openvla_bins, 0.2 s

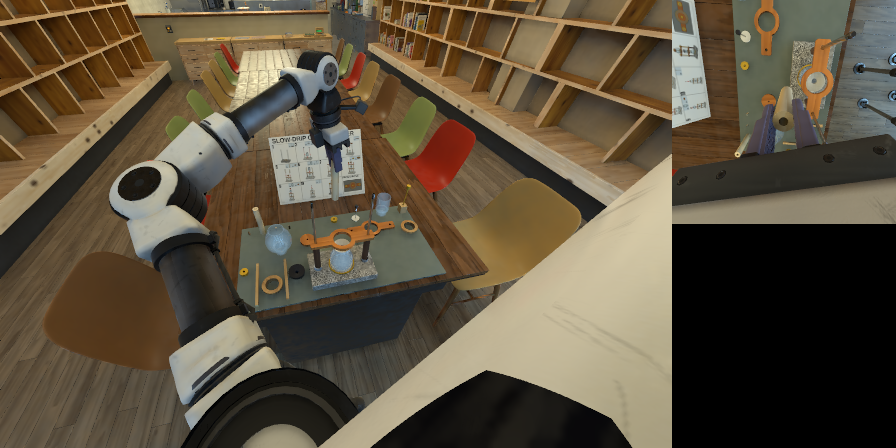R -2 -161 631, 15 62 77, 49 63 -60, 20. Base. Head -32 46. Camera 1463, 0 -69 -72

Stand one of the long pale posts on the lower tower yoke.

150 122 101 128 146 147 0 128 128 128 128 128
